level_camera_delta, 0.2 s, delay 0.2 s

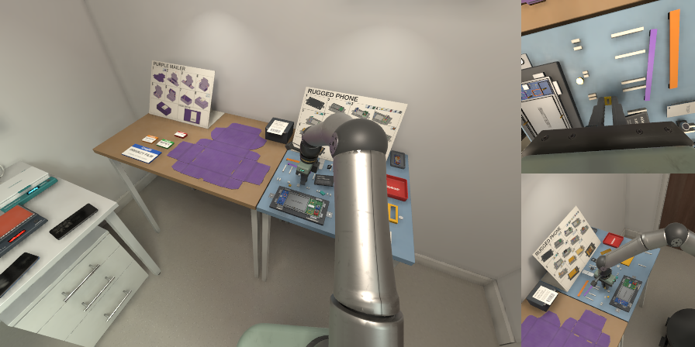R 183 675 639, 0 100 0, 51 0 86, 12. Base. Camera 690, 0 70 71, 100 0 0

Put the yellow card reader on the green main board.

R500485500500500500495
